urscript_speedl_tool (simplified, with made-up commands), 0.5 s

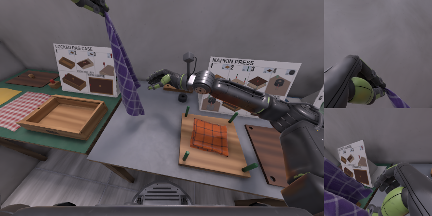R -51 282 401, -91 39 -11, -12 0 99, 36, tips 15 21 124, 21 72 125, 4 72 125, -13 73 122, -28 75 110. L -153 32 375, 39 71 59, -39 71 -59, 0, tips 13 -39 125, 21 -49 125, 4 -45 124, -12 -47 122, -27 -49 110. Base. Head 0 48. Camera 503, 0 74 67, 100 0 0

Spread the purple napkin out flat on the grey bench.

right: speedl(in_tool([-0.002, 0.015, 0.024, 0.04, 0.06, -0.01]), a=5)
right: rq_move(159)
right: set_thumb([0.000, 0.000, 0.000])
right: set_index([0.000, 0.000, 0.000])
right: set_middle([0.000, 0.000, 0.000])
right: set_ring([0.000, 0.000, 0.000])
right: set_little([0.000, 0.000, 0.000])
left: speedl(in_tool([-0.001, -0.002, -0.001, -0.01, 0.45, 0.46]), a=5)
left: rq_move(255)
left: set_thumb([0.000, 0.000, 0.000])
left: set_index([0.000, 0.000, 0.000])
left: set_middle([0.000, 0.000, 0.000])
left: set_ring([0.000, 0.000, 0.000])
left: set_little([0.000, 0.000, 0.000])
set_base([0.000, 0.000, 0.000])
set_head([0.00, 0.00])
